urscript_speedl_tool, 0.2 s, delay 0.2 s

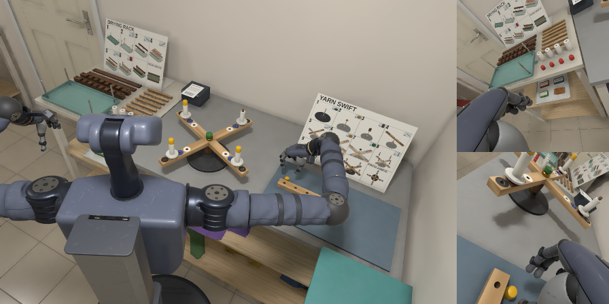R 317 918 875, 0 100 0, -81 1 59, 37, tips 15 21 125, 23 73 126, 6 73 125, -10 40 66, -21 39 59. L -581 766 831, 0 100 0, -1 0 -100, 96, tips 15 12 123, 21 -106 124, 4 -106 125, -13 -107 122, -28 -104 102. Base. Camera 1009, 5 69 72, 100 -7 0

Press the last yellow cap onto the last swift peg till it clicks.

speedl(in_tool([0.000, 0.002, 0.040, 0.00, 0.00, 0.00]), a=5) # right
rq_move(156) # right
set_thumb([0.000, 0.000, 0.000]) # right
set_index([0.000, 0.000, 0.000]) # right
set_middle([0.000, 0.000, 0.000]) # right
set_ring([0.000, 0.000, 0.000]) # right
set_little([0.000, 0.000, 0.000]) # right
speedl(in_tool([0.000, 0.000, 0.000, 0.00, 0.00, 0.00]), a=5) # left
rq_move(0) # left
set_thumb([0.000, 0.000, 0.000]) # left
set_index([0.000, 0.000, 0.000]) # left
set_middle([0.000, 0.000, 0.000]) # left
set_ring([0.000, 0.000, 0.000]) # left
set_little([0.000, 0.000, 0.000]) # left
set_base([0.000, 0.000, 0.00])
